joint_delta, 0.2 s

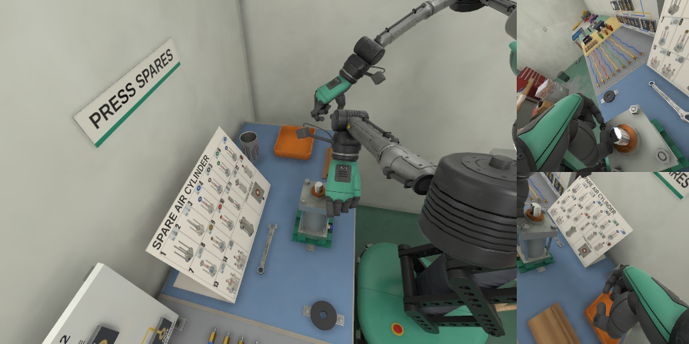R joints 115 68 -126 115 75 -39 28, 481 -227 229, -1 1 -100, 90 43 0, 8, tips 17 30 106, 18 64 108, 6 44 74, -10 40 66, -21 39 60. L joints 96 12 -112 87 86 -105 166, 441 75 182, 1 0 -100, 5 -100 0, 6, tips 17 -31 106, 18 -59 108, 6 -44 74, -10 -40 66, -21 -39 59. Torso joints 358. Base. Camera 475 452 729, 25 -63 -74, -96 -26 -10

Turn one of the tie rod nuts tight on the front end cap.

R500500500500501500499499t500500500i500500500m500499500r500500500l500500499 L504505496515488506483498t500501500i500505500m500501500r500500499l500500500 B500500500
